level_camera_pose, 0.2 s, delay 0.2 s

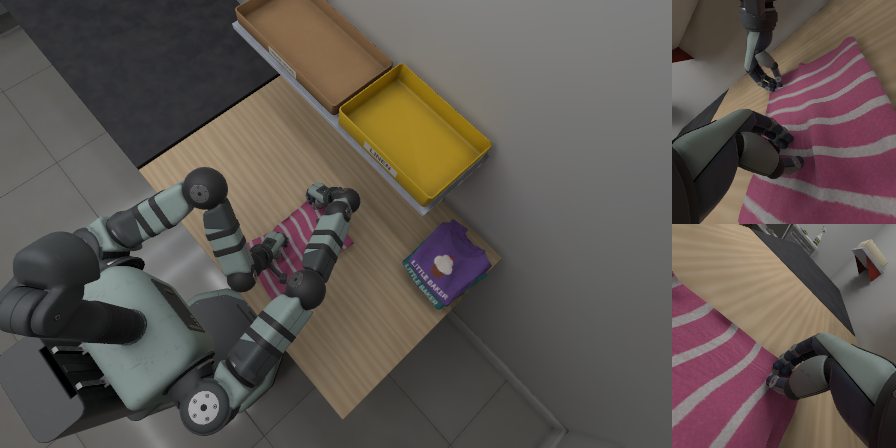R -8 1130 451, -14 99 -7, -61 -3 79, 10, tips 14 28 104, 17 50 105, 4 51 105, -10 45 102. L -100 1129 300, 14 99 0, -31 5 -95, 22, tips 12 -22 105, 18 -56 105, 4 -56 106, -10 -56 102. Base. Camera 1963, 5 95 32, 100 -6 0
R498782363486599493439497579010t500500500i500500500m500500500r500500500 L475782325514599500469505405022t500500500i500500500m500500500r500500500 B500500500

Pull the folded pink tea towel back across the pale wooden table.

R497783364486599493437497577010t499500500i500500499m500501500r500501500 L475783325514599501478504402027t500506501m499500500
